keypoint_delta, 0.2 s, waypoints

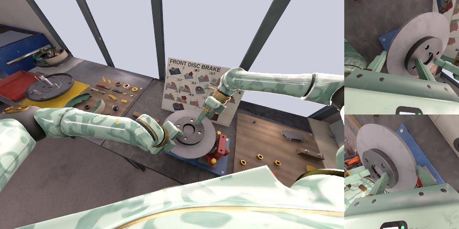R 143 452 292, -42 85 -32, 67 53 52, 77. L 3 449 190, 36 89 27, 71 -45 55, 77. Base. Head -12 54. Camera 576, 0 81 59, 100 0 0

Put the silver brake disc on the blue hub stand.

R492500495503504503497499499 L503501501501497501507497509 B500500501 E504500
